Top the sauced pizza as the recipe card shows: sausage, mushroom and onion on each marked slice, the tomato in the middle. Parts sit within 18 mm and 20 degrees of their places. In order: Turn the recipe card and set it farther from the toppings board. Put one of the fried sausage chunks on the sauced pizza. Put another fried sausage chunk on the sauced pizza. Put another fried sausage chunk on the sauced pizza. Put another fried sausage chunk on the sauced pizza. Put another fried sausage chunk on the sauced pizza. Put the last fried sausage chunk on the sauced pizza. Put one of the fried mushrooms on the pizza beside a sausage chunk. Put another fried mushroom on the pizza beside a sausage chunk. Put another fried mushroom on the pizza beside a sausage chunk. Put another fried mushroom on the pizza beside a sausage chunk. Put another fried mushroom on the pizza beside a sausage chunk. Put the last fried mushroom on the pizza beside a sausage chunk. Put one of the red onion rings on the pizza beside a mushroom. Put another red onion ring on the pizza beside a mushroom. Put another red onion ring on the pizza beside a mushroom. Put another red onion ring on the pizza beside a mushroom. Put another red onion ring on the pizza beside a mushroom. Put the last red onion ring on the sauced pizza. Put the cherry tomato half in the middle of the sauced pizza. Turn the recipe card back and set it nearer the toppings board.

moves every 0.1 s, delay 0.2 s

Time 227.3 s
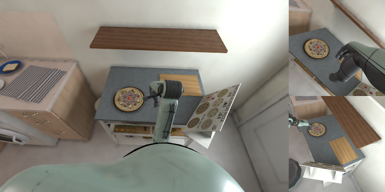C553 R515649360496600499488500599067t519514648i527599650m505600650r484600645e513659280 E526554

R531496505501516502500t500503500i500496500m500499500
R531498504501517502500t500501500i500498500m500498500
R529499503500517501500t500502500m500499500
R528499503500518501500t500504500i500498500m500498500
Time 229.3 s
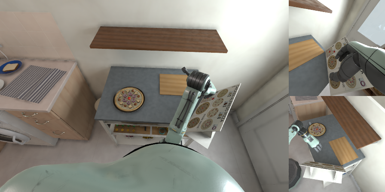C553 R577646367493598520595500530060t519517648i527595650m505596650r484597645e526653289 E526554

R529500500503518500500
R529500499503518500500
R529499499503518499500
R529500498503517499500
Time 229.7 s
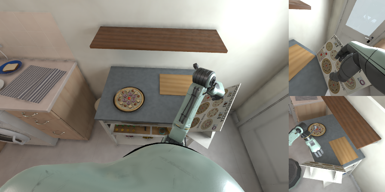C553 R591646367499597526600501503060t519517648i527595650m505596650r484597645e530651292 E526554

R530500497504517499500
R531501496504518498500
R531500496504518498500
R532500494505517498500
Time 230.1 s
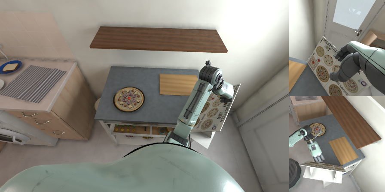C553 R605646366507595530597501476060t519517648i527595650m505596650r484597645e534648295 E526554

R533500492505517497500
R533500489505516496500
R533500487506514496500
R529500485506511496500
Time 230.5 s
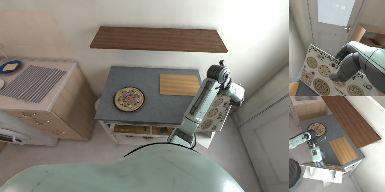C553 R620646364518592534587500451060t519517648i527595650m505596650r484597645e539644298 E526554

R523500484505508495500
R515501486504504496500
R509500490503501497500
R504500495
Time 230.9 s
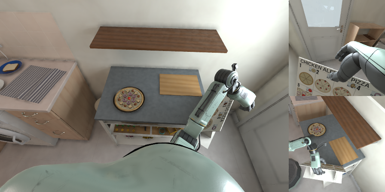C553 R632647357529588538579500439060t519517648i527595650m505596650r484597645e543644296 E526554

hold
R500500500
hold
R499501500t500502500i500498500m500498500r500498500
